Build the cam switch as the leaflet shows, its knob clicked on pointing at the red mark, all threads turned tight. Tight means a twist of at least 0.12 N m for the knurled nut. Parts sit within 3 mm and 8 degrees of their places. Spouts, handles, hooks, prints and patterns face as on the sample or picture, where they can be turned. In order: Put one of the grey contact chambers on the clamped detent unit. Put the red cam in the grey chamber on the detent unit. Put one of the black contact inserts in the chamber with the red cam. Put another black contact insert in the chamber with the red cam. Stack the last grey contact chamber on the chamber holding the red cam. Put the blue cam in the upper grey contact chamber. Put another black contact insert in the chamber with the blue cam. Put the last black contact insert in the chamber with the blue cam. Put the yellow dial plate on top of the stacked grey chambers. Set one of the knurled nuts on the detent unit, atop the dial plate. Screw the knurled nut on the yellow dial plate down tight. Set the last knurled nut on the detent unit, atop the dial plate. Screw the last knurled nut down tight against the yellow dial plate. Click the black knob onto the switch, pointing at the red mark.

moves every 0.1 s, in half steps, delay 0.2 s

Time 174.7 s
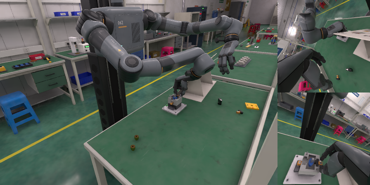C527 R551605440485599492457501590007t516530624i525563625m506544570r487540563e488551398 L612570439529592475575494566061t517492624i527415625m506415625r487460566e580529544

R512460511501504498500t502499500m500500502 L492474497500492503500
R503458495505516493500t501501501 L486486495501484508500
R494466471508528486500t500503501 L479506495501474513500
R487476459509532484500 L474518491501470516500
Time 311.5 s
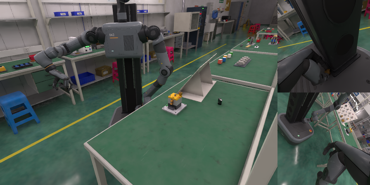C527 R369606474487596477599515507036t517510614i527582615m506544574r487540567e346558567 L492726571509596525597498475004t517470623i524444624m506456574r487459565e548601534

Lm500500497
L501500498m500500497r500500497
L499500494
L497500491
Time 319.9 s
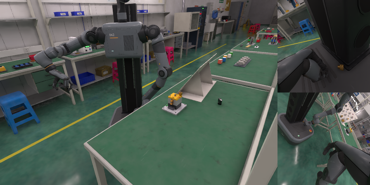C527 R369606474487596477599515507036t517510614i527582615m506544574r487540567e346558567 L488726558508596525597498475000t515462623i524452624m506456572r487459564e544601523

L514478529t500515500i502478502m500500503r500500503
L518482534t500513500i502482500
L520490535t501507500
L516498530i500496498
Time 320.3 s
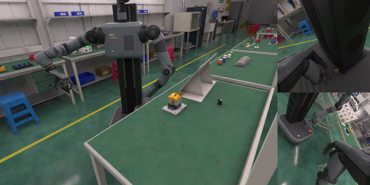C527 R369606474487596477599515507036t517510614i527582615m506544574r487540567e346558567 L490722563509596525597498475005t515470624i525440627m506456573r487460565e551599528

L514504522
L508506513
L504506505t500499500i500501500
hold
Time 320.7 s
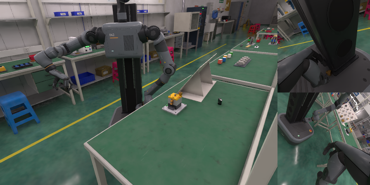C527 R369606474487596477599515507036t517510614i527582615m506544574r487540567e346558567 L494722569509596525597498475017t516477624i526430625m506456574r487459566e555599534

hold
hold
L501510503
L501520503
L499518502
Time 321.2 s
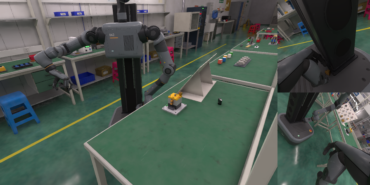C527 R369606474487596477599515507036t517510614i527582615m506544574r487540567e346558567 L495722570509596525597498475016t516476624i525431625m506456574r487459567e554599535

L500514500
L503508499
L506502499
L508500498
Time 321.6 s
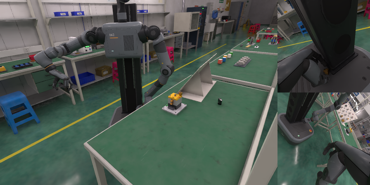C527 R369606474487596477599515507036t517510614i527582615m506544574r487540567e346558567 L494726570508596525597498475016t516476624i525431625m506456574r487459567e550601533

L510500500
L509500497
L509500497
L509500494i500501500
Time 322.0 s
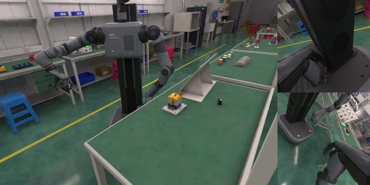C527 R369606474487596477599515507036t517510614i527582615m506544574r487540567e346558567 L496726570509596525597498475016t516476624i525431625m506456574r487459567e550601533

L509500494
L509500494
L509500494
L508500491
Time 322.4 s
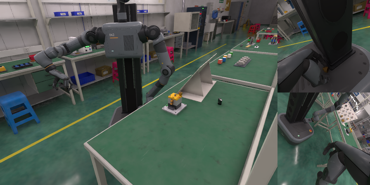C527 R369606474487596477599515507036t517510614i527582615m506544574r487540567e346558567 L498726569508596525597498475016t516476624i525431625m506456574r487459567e550600531

L508500491
L507500493
L506500495
L503500495
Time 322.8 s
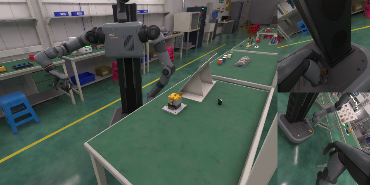C527 R369606474487596477599515507036t517510614i527582615m506544574r487540567e346558567 L500726567508596525597498475015t516476624i525432625m506456574r487459567e551600529

L503500495
hold
hold
hold
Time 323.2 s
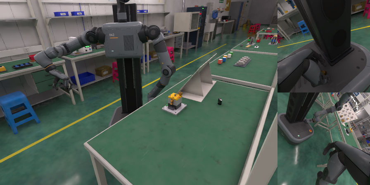C527 R369606474487596477599515507036t517510614i527582615m506544574r487540567e346558567 L501726566509596525597498475015t516476624i525432625m506456574r487459567e551599528

hold
hold
hold
L499490502
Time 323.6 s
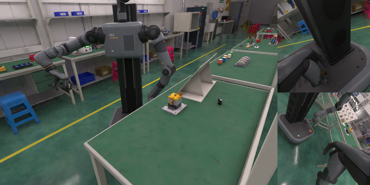C527 R369606474487596477599515507036t517510614i527582615m506544574r487540567e346558567 L501726566509596525597498475015t516476624i525432625m506456574r487459567e551599528

L499482502498502499500
L501482498493512503500
L499486497489522505500
L498490499488526507500
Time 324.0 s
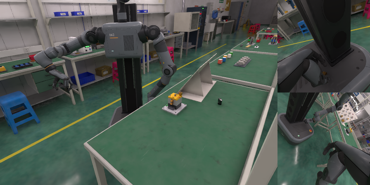C527 R369606474487596477599515507036t517510614i527582615m506544574r487540567e346558567 L501725566509596525597498475015t516476624i525432625m506456574r487459567e554598529

L498496499487524508500
L499498497487524508500
L501498498488526507500
L501498498488526507500
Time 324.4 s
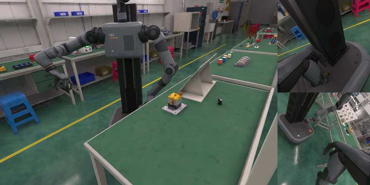C527 R369606474487596477599515507036t517510614i527582615m506544574r487540567e346558567 L501722565508599515591499458015t516476624i525432625m506456574r487459567e556597529

L498498499488526507500
L500498500486526507500
L500498500488524507500
L500500500493514503500
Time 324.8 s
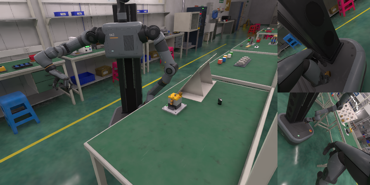C527 R369606473487596477599515507036t517510614i527582615m506544574r487540567e346558567 L501722564505600505582499443015t516476624i525432625m506456574r487459567e556597528

hold
hold
hold
L502508501503498502500
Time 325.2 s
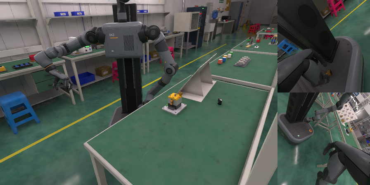C527 R369606474487596477599515507036t517510614i527582615m506544574r487540567e346558567 L500722564502600498573497432015t516476624i525432625m506456574r487459567e557597529

L502516501505496503500
L499520497
L501518498
L500510500
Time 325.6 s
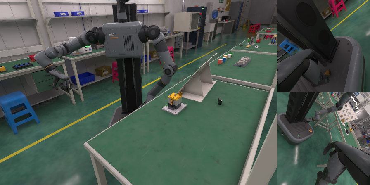C527 R369606473487596477599515507036t517510614i527582615m506544574r487540567e346558567 L500724564501600500575499434015t516476624i525432625m506456574r487459567e554598528

L500504500
L500502500
hold
L500500500
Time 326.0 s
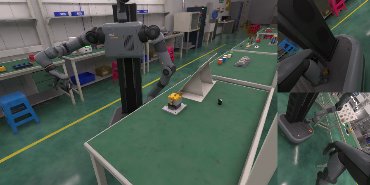C527 R369606474487596477599515507036t517510614i527582615m506544574r487540567e346558567 L500726564500600500575500434015t516476624i525432625m506456574r487459567e551599527

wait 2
Lt500495500i499505500
hold
Li499505500
Lt500496500i499506500
Lt500496500i499506500
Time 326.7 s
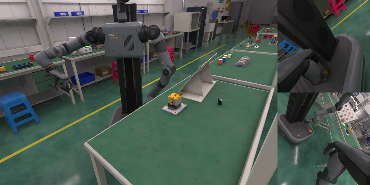C527 R369606474487596477599515507036t517510614i527582615m506544574r487540567e346558567 L500726564501600500575499434010t516473624i525435625m506456574r487459567e551599527

Lt500498500i499506500
Li500503499
Lt501494498i499505497m500500498r500500498
Lm500500497r500500497
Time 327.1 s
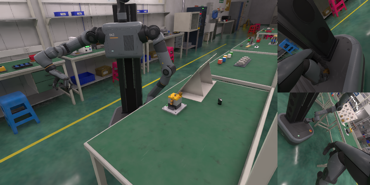C527 R369606474487596477599515507036t517510614i527582615m506544574r487540567e346558567 L500726564500600500575500434006t516471624i525441626m506456574r487459567e551599527

Lt501492498i499506498
Lm500500497r500500497
Lm500500497r500500497
Lt502494499m500500497
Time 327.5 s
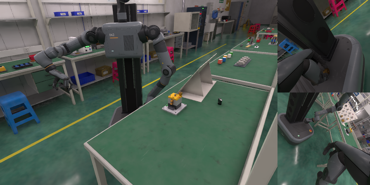C527 R369606474487596477599515507036t517510614i527582615m506544574r487540567e346558567 L500726564501600500575499434004t516469623i525441625m506456572r487459564e551599527

hold
L500498500m500500498r500499498
L500496500
L500494500
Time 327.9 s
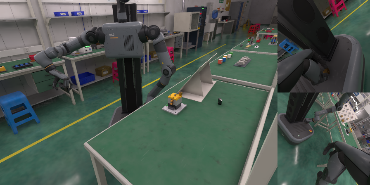C527 R369606474487596477599515507036t517510614i527582615m506544574r487540567e346558567 L500726564501600500575499434004t516470623i525441625m506456569r487459561e551599527

L500494500
L500494500
hold
Lt500497499
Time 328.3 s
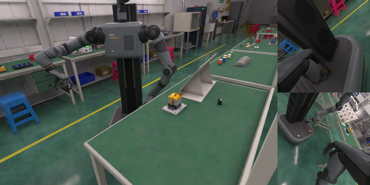C527 R369606474487596477599515507036t517510614i527582615m506544574r487540567e346558567 L500725564500600500575500434000t517467623i524444624m506456567r487458560e553599527

Li500502500
hold
hold
Li500502499
Lt500498500
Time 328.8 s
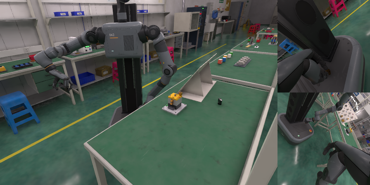C527 R369606474487596477599515507036t517510614i527582615m506544574r487540567e346558567 L500724564500600500575500434000t517464622i524446624m506456567r487458560e553598527

L501498498t500499500i500501500
L500496500t500504501i500494501m500500503r500501503
L500492500t500510501i501487501m500500506r500501505
L499488502t500511501i501486501m500500506r500501507
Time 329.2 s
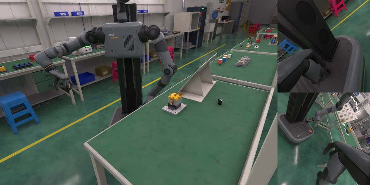C527 R369606474487596477599515507036t517510614i527582615m506544574r487540567e346558567 L501724564501600500575499434000t517464622i524447623m506456567r487458560e554598527

L499486502502492501500m500500505
L500488500502478501500t500504500
L499494497503468499500
L501498498503466499500
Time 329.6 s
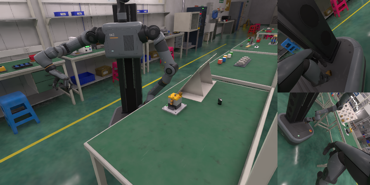C527 R369606473487596477599515507036t517510614i527582615m506544574r487540567e346558567 L500722564500600501578500437013t517474623i525433625m506456574r487460566e556597528

L501498498503466499500
L501500498503466499500
L501500498503466499500
L501500498501466498500
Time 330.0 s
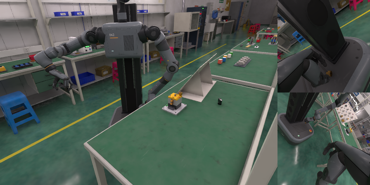C527 R369606474487596477599515507036t517510614i527582615m506544574r487540567e346558567 L501721564500600503591501459014t517475623i525432625m506456575r487460567e562596539

L501500498501468498500
L501500498503468499500
L499502497502466501500
L498502499502466501500
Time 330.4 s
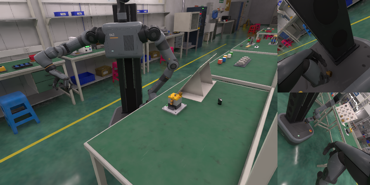C527 R369606474487596477599515507036t517510614i527582615m506544574r487540567e346558567 L501721563500600505599501484014t517475623i525432625m506456575r487460567e563594551

L500500500501466498500
L501500498501466498500
L501500498503466499500
L501500498503466499500
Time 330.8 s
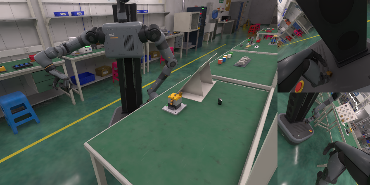C527 R369606474487596477599515507036t517510614i527582615m506544574r487540567e346558567 L501721563498600507600501510014t517475623i525432625m506456575r487460567e562593562

L501500498503468499500
L500500500503468499500
L501500498503466499500
L501500498503466499500
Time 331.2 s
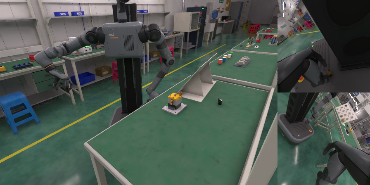C527 R369606474487596477599515507036t517510614i527582615m506544574r487540567e346558567 L501721563496600509594500534014t517475623i525432625m506456575r487460567e558592571

L501500498502466497500
L500500500502466497500
L500500500503466499500
L501500498503468499500
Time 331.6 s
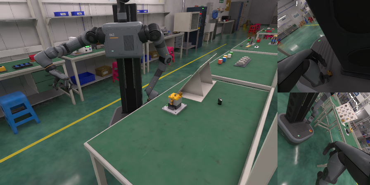C527 R369606474487596477599515507036t517510614i527582615m506544574r487540567e346558567 L501721563495599510582498558014t517475623i525432625m506456575r487460567e553590580

L501500498501476498500
L500500500500488500500
hold
hold
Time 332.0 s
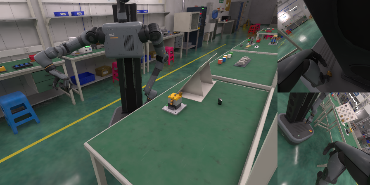C527 R369606474487596477599515507036t517510614i527582615m506544574r487540567e346558567 L502721562493599511569497573014t517475623i525432625m506456575r487460567e547589586

hold
L500502500496508495500
L499504502493518493500
L498506503490520493500
